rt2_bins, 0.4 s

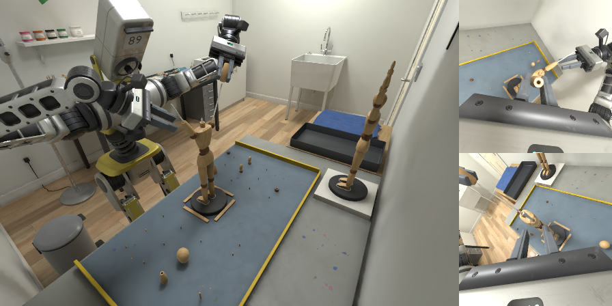R 420 -101 382, 33 72 -62, 71 -62 -34, 28. L 440 113 459, 35 -72 -60, -71 -62 33, 19. Base. Camera 867 -454 643, -49 68 -55, 82 58 -2

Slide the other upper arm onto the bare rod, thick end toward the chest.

0 128 128 128 128 128 128 190 129 124 122 128 128 128 255 128 128 128
